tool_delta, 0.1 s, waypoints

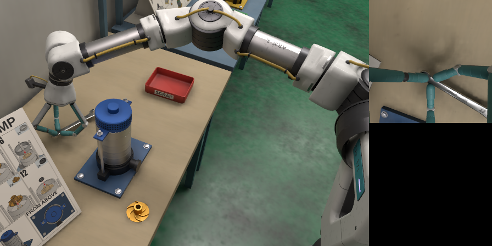R -281 788 662, -13 98 -17, 60 21 77, 11, tips 0 -11 166, 11 6 166, -10 6 166. Base. Camera 1573, 9 71 70, 99 -12 0

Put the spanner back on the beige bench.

R500505521500500500489t500501500i493498496m506498496
